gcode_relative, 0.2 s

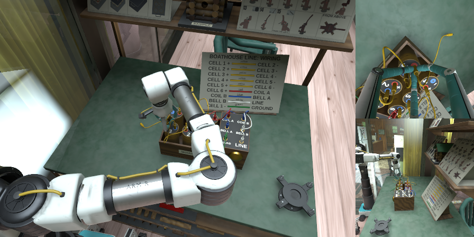R 505 -373 181, 23 -3 -97, 95 21 22, 7, tips 0 -9 198, 10 6 199, -8 3 199. Base. Camera -84 -555 992, 60 14 -78, 19 -98 -3

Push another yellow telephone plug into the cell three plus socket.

G91 G1 X-0.6 Y0.1 Z0.1 A-0.5 B-1.3 C0.0 S22.5
M100 (thumb) 0.0 11.1 -5.4
M100 (index) -13.3 -7.8 -8.0
M100 (middle) 13.2 -7.1 -8.1
